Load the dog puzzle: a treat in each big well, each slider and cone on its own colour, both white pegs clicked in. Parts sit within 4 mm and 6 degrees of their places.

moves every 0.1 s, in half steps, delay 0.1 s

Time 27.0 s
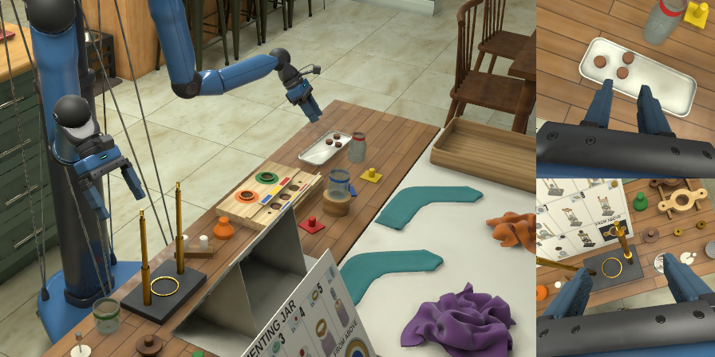C531 R432713564548580464440500420094e382720640 L554757769558579480468500405034e448719745

hold
L500500500
L502502499
L508510497
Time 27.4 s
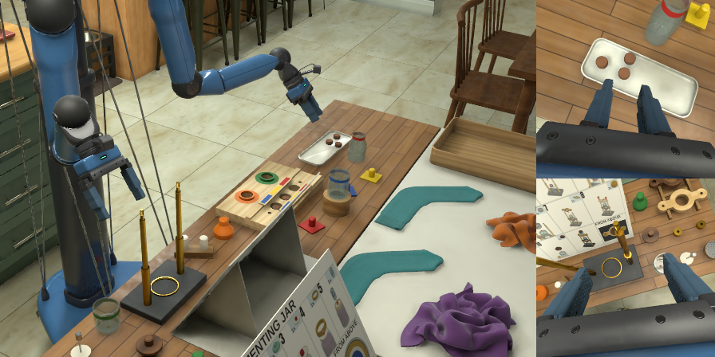C531 R432713564548580464440500420094e382720640 L554757769558579480468500405034e448719745

L519520493
L532536489
L542548487
L546550486
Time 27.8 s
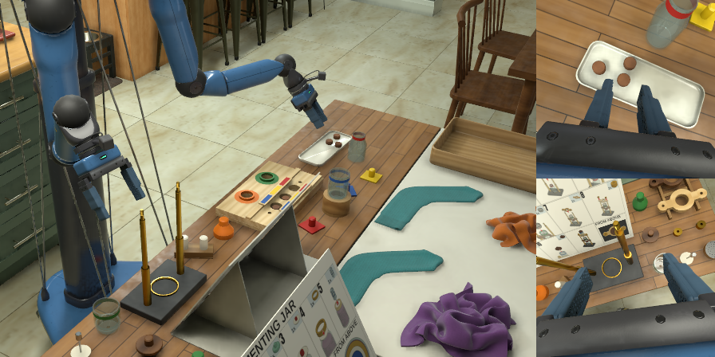C531 R432713564548580464440500420094e382720640 L560763767558579480468500405034e451718746

L542546485
L528536490
L513524495
L504514499
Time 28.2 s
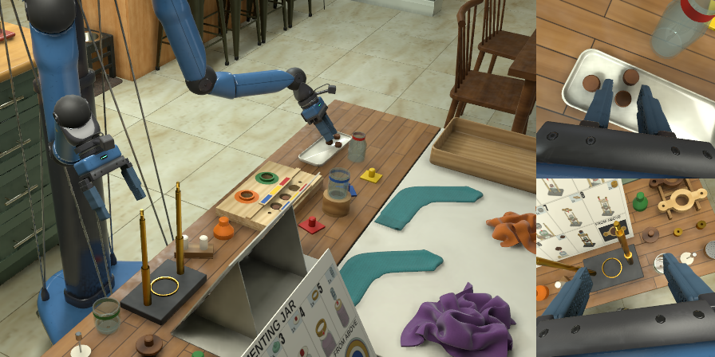C531 R432713564548580464440500420094e382720640 L568773764558579480468500405034e459716748

L502506499500498500486
L500504500
hold
hold
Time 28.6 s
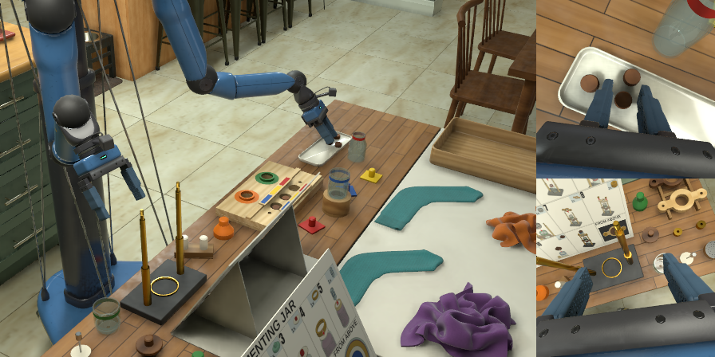C531 R432713564548580464440500420094e382720640 L568774764558579481469500405030e459716748

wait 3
L500500500500500500496
hold
hold
L500482500
L499464496
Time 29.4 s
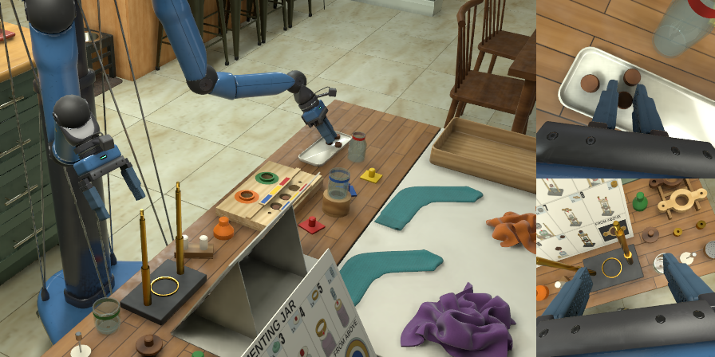C531 R432713564548580464440500420094e382720640 L568774764558579481469500405023e459716748

L489452474500504500500
L480448450500508500500
L474456426500510500500
L469468411500512500500
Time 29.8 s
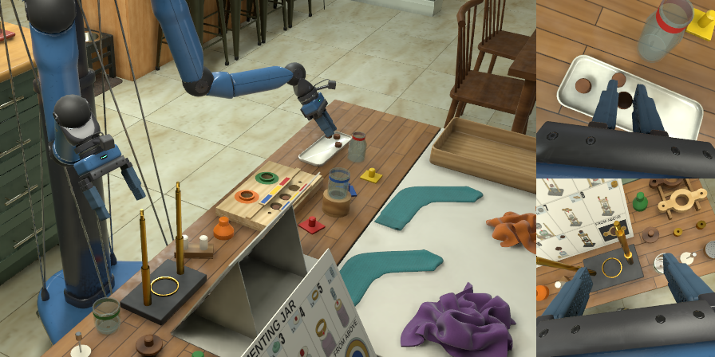C531 R432713564548580464440499420094e382720640 L565763757558579479466500406023e454718744

L464478404500512500500
L464484404498514501500
L466490404498516501500
L466494404500516500500
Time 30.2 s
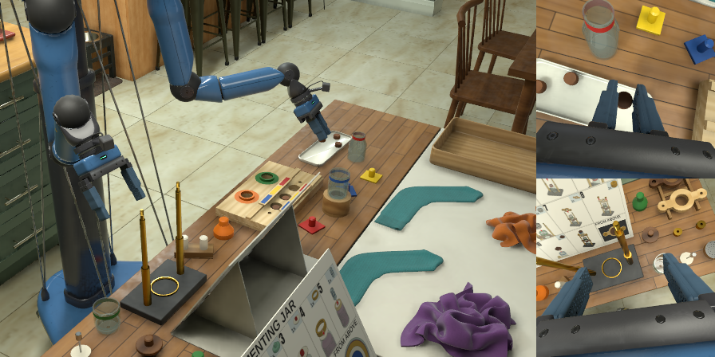C531 R432713564548580464440500420094e382720640 L558759738556579475458500409023e447719740

L464496403499516498500
L464494403497516499500
L464494404498516501500
L464494404498516501500
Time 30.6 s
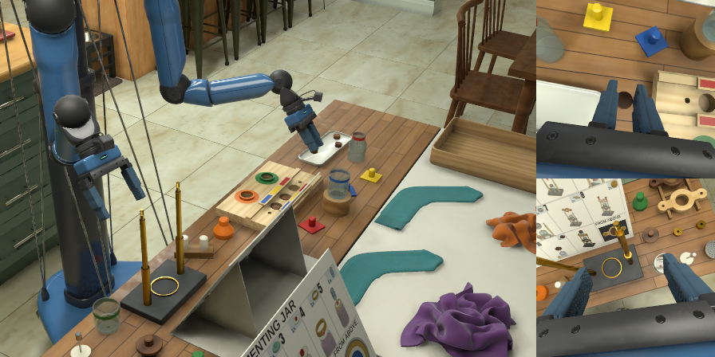C531 R432713564548580464440500420094e382720640 L550758716553579468447501415023e440720738

L462500403498516501500
L460508406498516501500
L461516414498516501500
L463520426500514500500
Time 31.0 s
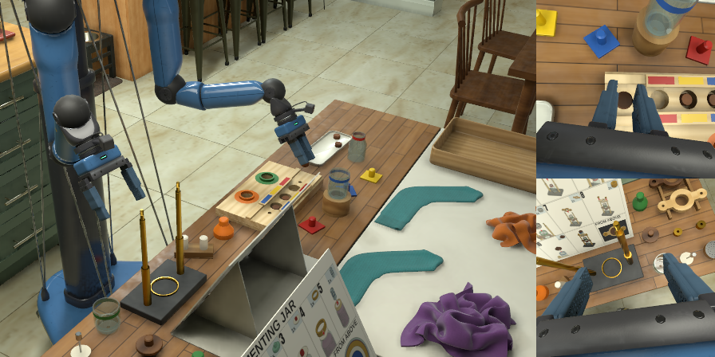C531 R432713564548580464440500420094e382720640 L541758695548579462438500422023e436720737

L472516444500510500500
L481512464498506501500
L490508484498504501500
L497502497500502500500
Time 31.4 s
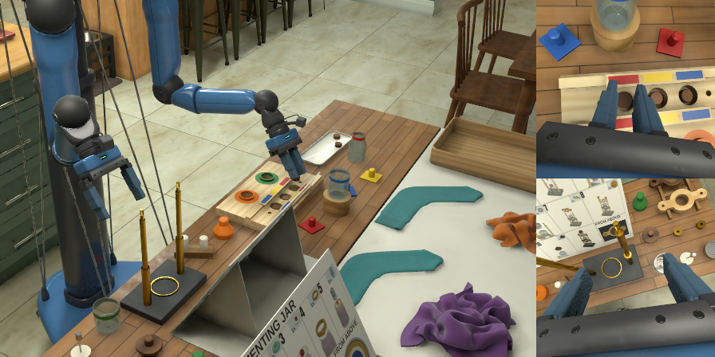C531 R432713564548580464440500420094e382720640 L535761682545579458432500427023e435720737

hold
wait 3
L502498499
hold
hold
